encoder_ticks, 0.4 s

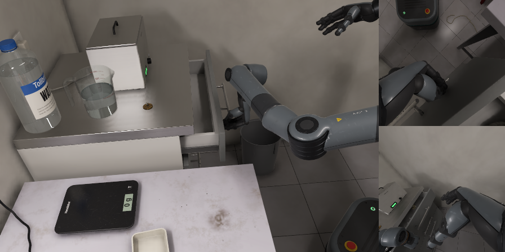R joints 73 70 -33 135 -117 88 -37, 460 -30 299, 46 70 -54, 75 -63 -18, 96, tips 17 -13 122, 29 106 124, 6 107 125, -18 107 121. L joints 55 55 -48 77 -122 85 67, 649 293 3, 64 50 -58, 45 36 82, 0, tips 16 -46 121, 24 -53 125, 6 -51 125, -13 -51 121. Torso joints 484. Camera 66 1024 768, 56 -53 -63, -73 -68 -8
2880,2842,1672,3588,720,3054,1627,96,17,-13,122,29,106,124,6,107,125,-18,107,121,2671,2672,1497,2926,662,3010,2810,0,16,-46,121,24,-53,125,6,-51,125,-13,-51,121,484

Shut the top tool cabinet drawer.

2881,2841,1672,3588,720,3055,1627,96,17,-13,122,29,106,124,6,107,125,-18,107,121,2718,2627,1505,2701,666,2948,2651,0,16,-41,122,24,-52,125,6,-51,124,-13,-51,121,484
